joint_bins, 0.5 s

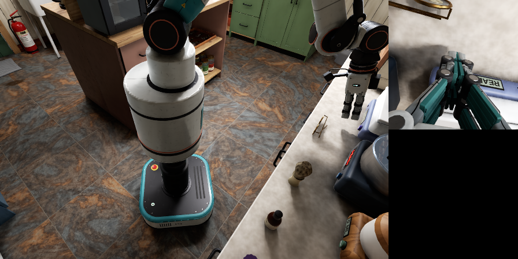R joints 13 37 147 -10 74 32, 636 -179 61, 23 -22 -95, 69 72 0, 0. Torso joints 167. Camera 51 -638 539, 7 67 -74, 100 -9 1

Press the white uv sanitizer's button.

130 142 135 129 128 126 0 128
